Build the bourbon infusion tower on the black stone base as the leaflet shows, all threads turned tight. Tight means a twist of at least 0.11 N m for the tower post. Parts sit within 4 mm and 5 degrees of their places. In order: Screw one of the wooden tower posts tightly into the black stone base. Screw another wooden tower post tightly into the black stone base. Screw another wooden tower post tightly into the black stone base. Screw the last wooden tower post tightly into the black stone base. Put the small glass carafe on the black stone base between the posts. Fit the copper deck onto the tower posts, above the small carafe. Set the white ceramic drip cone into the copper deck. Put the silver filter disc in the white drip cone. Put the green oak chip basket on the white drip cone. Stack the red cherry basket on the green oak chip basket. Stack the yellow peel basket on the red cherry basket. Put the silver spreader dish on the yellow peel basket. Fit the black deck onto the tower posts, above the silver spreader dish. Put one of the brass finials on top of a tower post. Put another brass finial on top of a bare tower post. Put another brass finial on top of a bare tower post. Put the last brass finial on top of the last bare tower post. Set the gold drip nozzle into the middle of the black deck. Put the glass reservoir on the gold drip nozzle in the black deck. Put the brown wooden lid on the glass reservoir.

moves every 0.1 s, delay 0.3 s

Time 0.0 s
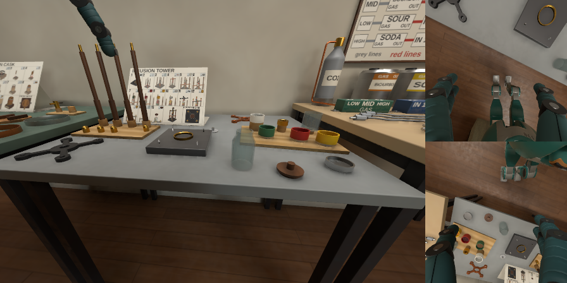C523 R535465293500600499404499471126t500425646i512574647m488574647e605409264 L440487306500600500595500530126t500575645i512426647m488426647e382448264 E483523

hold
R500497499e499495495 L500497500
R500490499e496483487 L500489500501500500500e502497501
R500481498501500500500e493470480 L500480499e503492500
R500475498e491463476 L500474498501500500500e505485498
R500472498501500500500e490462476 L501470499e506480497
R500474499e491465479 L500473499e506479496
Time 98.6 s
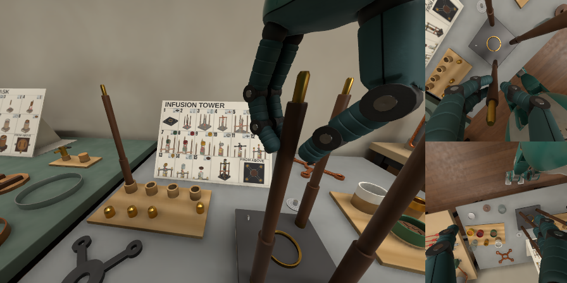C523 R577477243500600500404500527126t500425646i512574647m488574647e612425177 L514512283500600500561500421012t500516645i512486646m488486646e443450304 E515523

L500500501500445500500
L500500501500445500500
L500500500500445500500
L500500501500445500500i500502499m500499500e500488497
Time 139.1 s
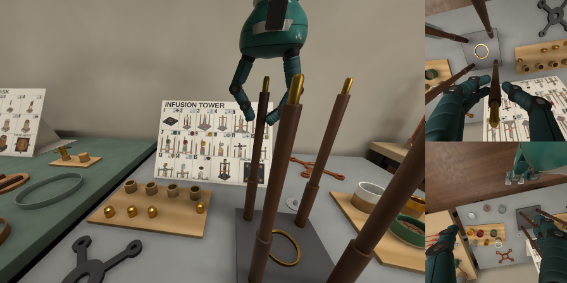C523 R577477243500600500404500527126t500425646i512574647m488574647e612425177 L516512314501600499406501533018t500518645i512483647m488483647e445440301 E515523

hold
L500500501500501500500t500496500i500505500m500504500
L499500502500503500500t500495500m500505500
L499500502500505500500t500495500i500506500m500505500
L500500501500507500500t500499500i500501500m500501500
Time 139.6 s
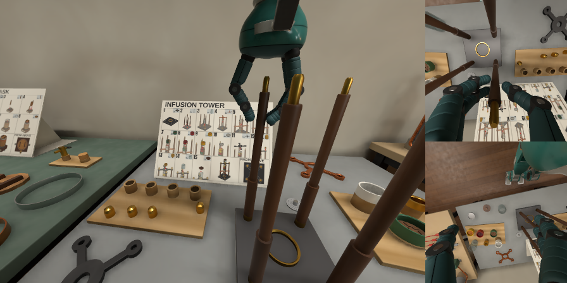C523 R577477243500600500404500527126t500425646i512574647m488574647e612425177 L516512314501600500402501522018t500518645i512483647m488483647e445439301 E515523

L500500501500514500500t500495497i500506497m500504498
L500500501500521500500t500489494i500510495m500508496
L500500501500530500500t500491496i500508496m500506497
L501500501500539500500t500491496i500510496m500505498
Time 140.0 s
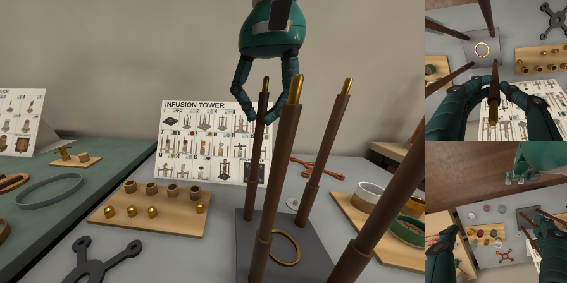C523 R577477243500600500404500527126t500425646i512574647m488574647e612425177 L516512315501600500404501529010t500514646i512486647m488487647e445440301 E515523

L501499501500547500500t500489495i500512495m500505498
L501499501500552500500t500487494i500514494m500507497
L501499501501554500500
L501499501501555500500t500486493i500516493m500508496
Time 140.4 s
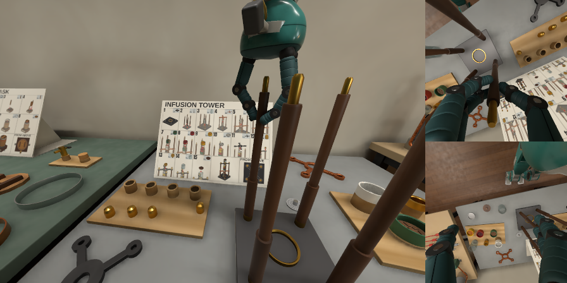C523 R577477243500600500404500527126t500425646i512574647m488574647e612425177 L516512315501600499425501567005t500511644i512487646m488491645e444442302 E515523

L501499501500555500500m500508497
L501499501500555500500t500484492i500518492m500510496
L501499500501555500500t500482490i500520491m500512495
L501499500501555500500t500481489i500521490m500513494
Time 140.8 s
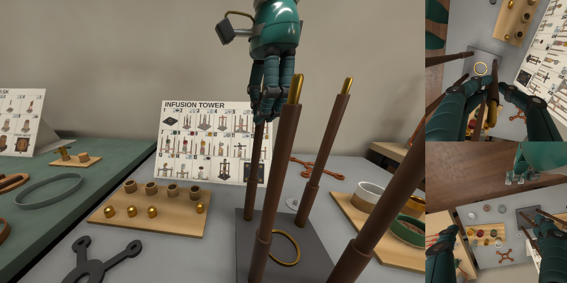C523 R577477243500600500404500527126t500425646i512574647m488574647e611425177 L517512315501600500495500600004t500510644i512487646m488492644e444446303 E515523

L500499500500555500500i500522490
L500499501500555500500t500481490e500503501
L500499501501555500500
L500499501501555499500
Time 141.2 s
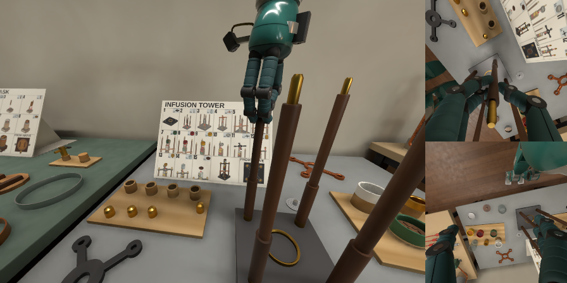C523 R577477243500600500404500527126t500425646i512574647m488574647e611425177 L517512315501600500570500571003t500510644i512487646m488492644e444450304 E515523

L500499501500555499500
L500499501500555500500
L500499501501555500500i500520491m500511495
L500499501501555499500
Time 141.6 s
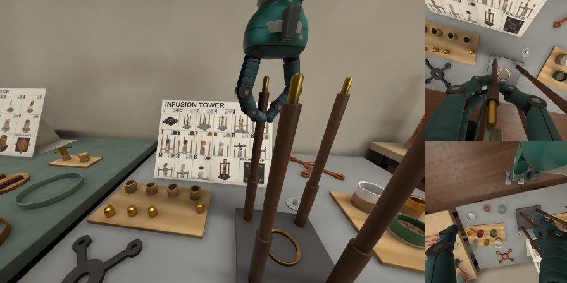C523 R577477243500600500404500527126t500425646i512574647m488574647e612425177 L517512314500600500600500507002t500510644i512488646m488493644e444452304 E515523

L500499502500555499500
L500499502500555500500t500482490i500519491
L500499502501555500500
L500499501501555499500
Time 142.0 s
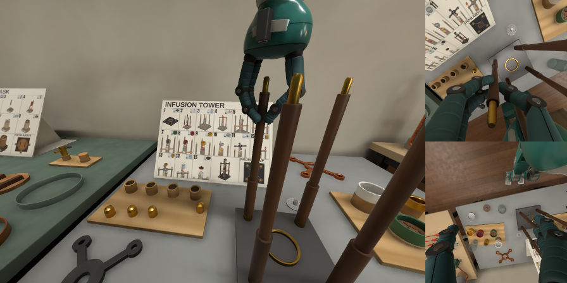C523 R577477243500600500404500527126t500425646i512574647m488574647e612425177 L517512314500600500566499425002t500510644i512488646m488493644e444454305 E515523

L500499502500555499500
L500499502500555500500
L501499501500555500500t500482491i500518492m500509496
L501499501500554500500
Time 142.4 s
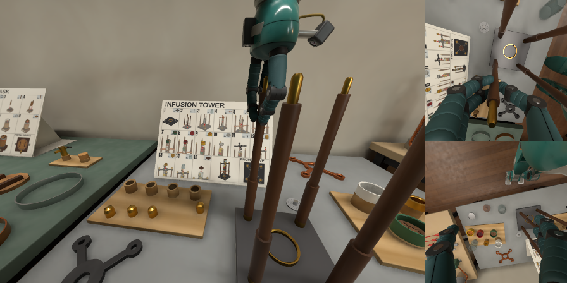C523 R577477243500600500404500527126t500425646i512574647m488574647e612425177 L516512314501600500491500400002t500510644i512488646m488493644e443457305 E515523

L501499501500547500500
L501499501500536499500
L501499501500520499500
L501499500
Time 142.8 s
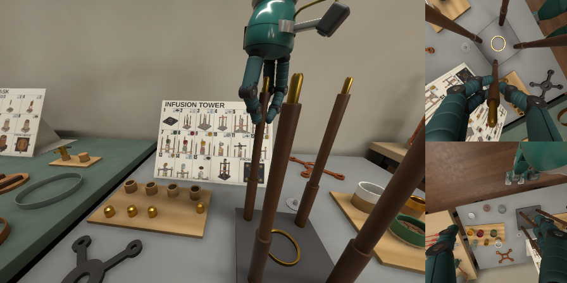C523 R577477243500600500404500527126t500425646i512574647m488574647e612425177 L516512314500600499421500439003t500511644i512488646m488493644e443459306 E515523

hold
hold
L502499500500498500500t500491496i500509496m500504498
L503499500500496500500t500499500i500501500m500501500
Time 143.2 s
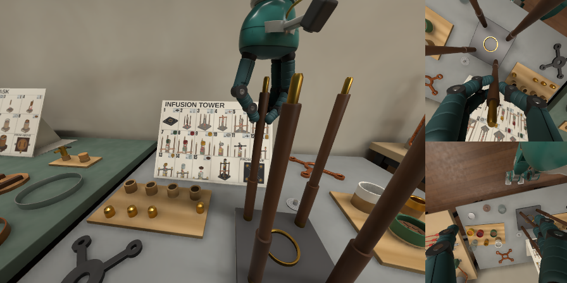C523 R577477243500600500404500527126t500425646i512574647m488574647e612425177 L516512315501600499405501469003t500511644i512488646m488493644e442460306 E515523

L503499500500490500500t500501500i500498500m500498500
L502500500500483500500t500502499i500497500m500497500
L502500499500473500500t500502499i500496500m500496500
L501500499500464500500e501494499
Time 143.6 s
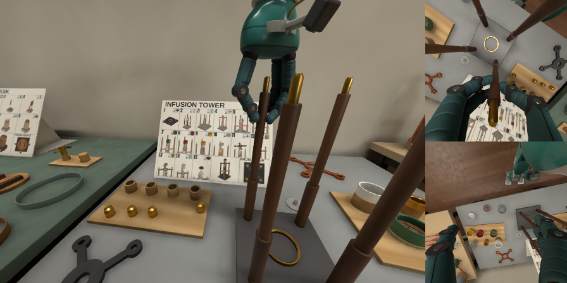C523 R577477243500600500404500527126t500425646i512574647m488574647e612425177 L516512315501600499407500464005t500513645i512488646m488493645e443459306 E515523

L501500499500455500500
L501500499500448500500
L501501499500444500500
L501500500500444500500t500498500
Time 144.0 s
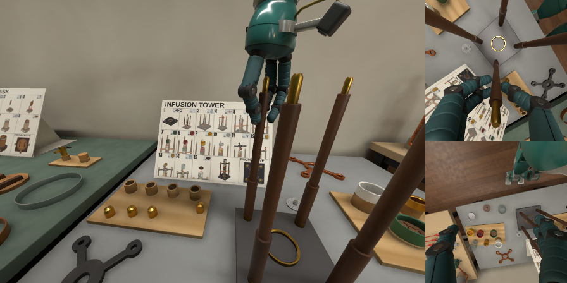C523 R577477243500600500404500527126t500425646i512574647m488574647e612425177 L516512315501600500431500427012t500516644i512484646m488489645e443458305 E515523

L501499500500444500500
L501500500500444500500e501493499
L501500500500443500500t500498499
L501500501500443500500m500502500
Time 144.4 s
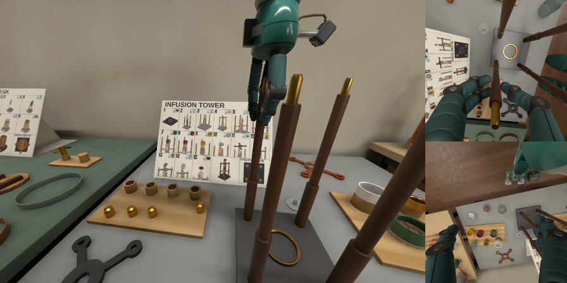C523 R577477243500600500404500527126t500425646i512574647m488574647e611425177 L517512314500600500506500400012t500516645i512484647m488488645e443457305 E515523

L501500501500444500500t500499499m500502499
L501499501500444499500
L501499501500444499500m500503499
L500500501500444500500e501491498
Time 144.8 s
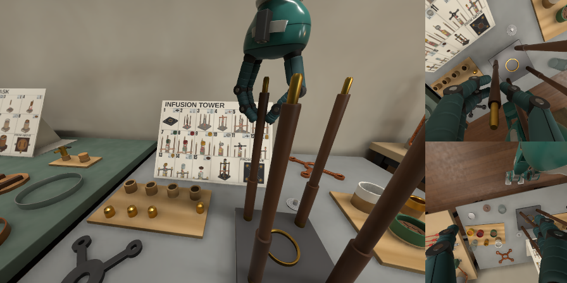C523 R577477243500600500404500527126t500425646i512574647m488574647e612425177 L517512315500600500579500439012t500514644i512484647m488487645e444454305 E515523

L500500501500444500500t500501500m500504498
L500500501500444500500m500504498
L500500501499443500500m500505498
L500500501500443500500
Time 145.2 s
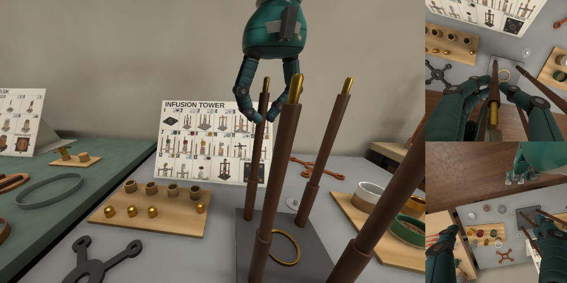C523 R577477243500600500404500527126t500425646i512574647m488574647e612425177 L517512315500600500599500517011t500514644i512484647m488487645e444452304 E515523

L500500501500444500500
L499500501500444500500e500490498
L498500501500444500500
L499500500500444500500
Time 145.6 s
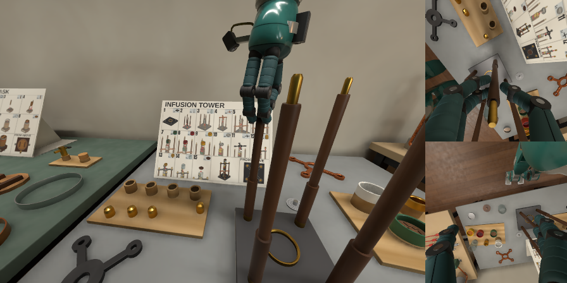C523 R577477243500600500404500527126t500425646i512574647m488574647e612425177 L517512315500600500553500585011t500515644i512484647m488489644e444449304 E515523

L499500500500443500500
L499500500500443500500
L499500499500444500500m500501500
L499500499500446500500m500499501
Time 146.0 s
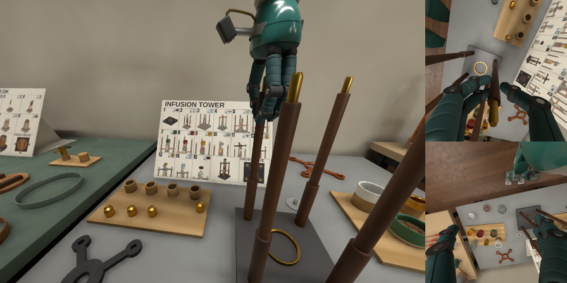C523 R577477243500600500404500527126t500425646i512574647m488574647e612425177 L517512315500600500472500596011t500515644i512484647m488491644e444445303 E515523

L499500500500453500500e501489496
L500500500500463500500m500498501
L500499499500480500500
L500500499500493500500t500501501m500497501
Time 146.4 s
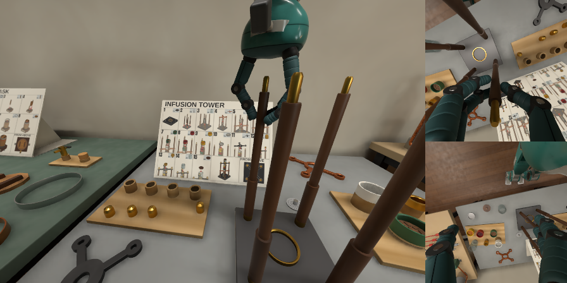C523 R577477243500600500404500527126t500425646i512574647m488574647e612425177 L516512315500600500416500554011t500515644i512484647m488491644e445442302 E515523

hold
hold
L499500501500502499500t500498501i500504500m500501501
L498500501500503499500t500497501i500505500
